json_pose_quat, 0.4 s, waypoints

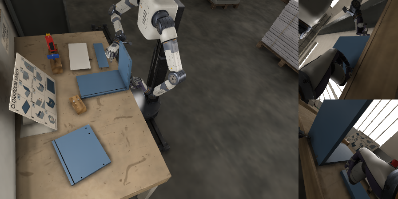R 368 32 914, 33 34 -88, 62 63 47, 0, tips 21 45 81, 17 48 124, 6 44 74, -10 40 66, -22 39 60. L 280 255 863, 100 -1 8, 7 58 -81, 0, tips 17 -36 106, 19 -53 108, 6 -45 63, -10 -43 56, -22 -41 51. Base. Camera 667 1174 1888, -35 -54 -76, -92 37 16
{"right": {"position": [0.368, 0.032, 0.914], "rotation": [0.090, 0.366, 0.899, 0.225], "gripper": 0.000, "thumb": [0.021, 0.045, 0.081], "index": [0.017, 0.048, 0.124], "middle": [0.006, 0.044, 0.074], "ring": [-0.010, 0.040, 0.066], "little": [-0.022, 0.039, 0.060]}, "left": {"position": [0.280, 0.255, 0.863], "rotation": [0.652, -0.309, 0.602, -0.342], "gripper": 0.000, "thumb": [0.017, -0.036, 0.106], "index": [0.019, -0.053, 0.108], "middle": [0.006, -0.045, 0.063], "ring": [-0.010, -0.043, 0.056], "little": [-0.022, -0.041, 0.051]}, "base": [0.000, 0.000, 0.000]}

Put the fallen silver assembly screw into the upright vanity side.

{"right": {"position": [0.368, 0.032, 0.915], "rotation": [0.089, 0.367, 0.898, 0.225], "thumb": [0.022, 0.045, 0.081], "index": [0.017, 0.048, 0.125]}, "left": {"position": [0.284, 0.254, 0.862], "thumb": [0.018, -0.042, 0.104], "index": [0.021, -0.047, 0.104], "little": [-0.021, -0.041, 0.051]}}
